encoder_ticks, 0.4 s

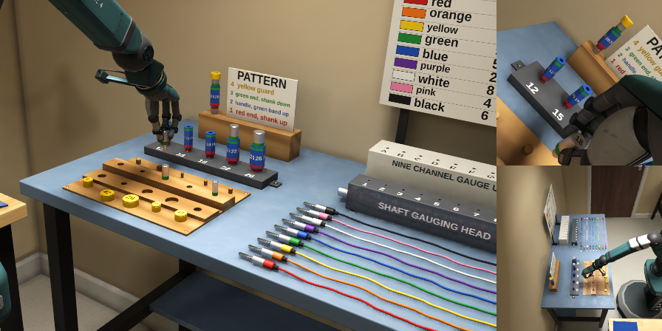R joints -7 24 104 12 -1, 650 84 96, 4 -1 -100, 99 13 4, 9, tips 15 34 124, 24 59 125, 6 58 125. Torso joints 567. Base. Camera -227 -685 505, 79 49 -38, 55 -84 5
1972,2322,3237,2184,2036,9,15,34,124,24,59,125,6,58,125,567,0,0,2048

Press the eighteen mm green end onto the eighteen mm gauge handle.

2013,2429,2986,2320,2041,0,17,53,117,22,47,121,6,49,120,567,0,0,2048
